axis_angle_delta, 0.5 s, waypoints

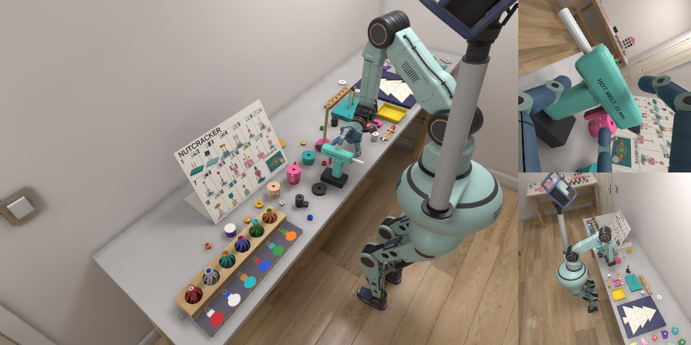R 284 142 133, -10 98 -14, 85 16 50, 88, tips 0 -52 147, 45 26 147, -45 26 146. Base. Camera -135 1031 970, 49 -52 -70, -76 -65 -6

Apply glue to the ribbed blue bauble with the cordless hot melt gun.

position: -0.3 2.1 0.0; rotation: -0.10 -0.10 -0.99 0.1; gripper: 8.9; thumb: 0.0 0.0 0.0; index: 0.0 0.0 0.0; middle: 0.0 0.0 0.0
base: 0.0 0.0 0.0
